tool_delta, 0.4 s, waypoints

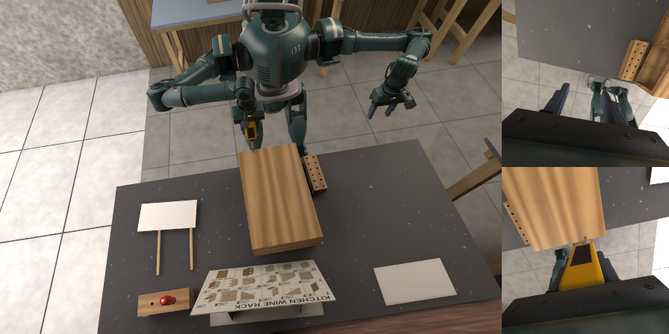R -68 803 606, 0 100 -2, -99 0 -15, 42. L 418 791 640, -2 100 -2, -99 -2 -14, 58. Base. Camera 1105, -7 87 48, 100 8 0

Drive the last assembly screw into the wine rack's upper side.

R500501515500499504490 L501500501500500500500
